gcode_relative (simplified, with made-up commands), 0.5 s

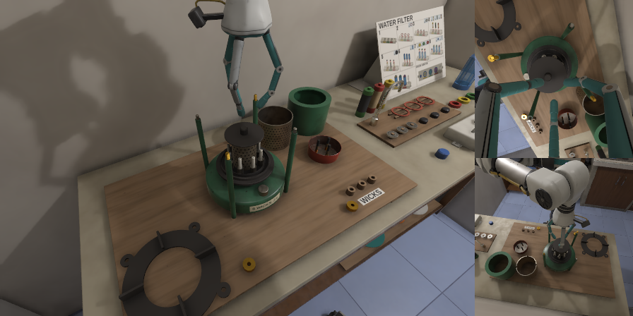R 567 53 1059, 2 1 -100, 63 -78 1, 41, tips 0 -27 199, 23 13 200, -23 14 199. Camera 182 271 1322, 65 -32 -69, -48 -88 -5

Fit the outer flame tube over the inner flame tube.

G91 G1 X60.6 Y-89.2 Z13.6 A-0.3 B0.3 C-11.3 S105.3
M100 (thumb) 0.0 -28.0 0.9
M100 (index) 24.9 14.2 0.2
M100 (middle) -24.6 13.6 0.9
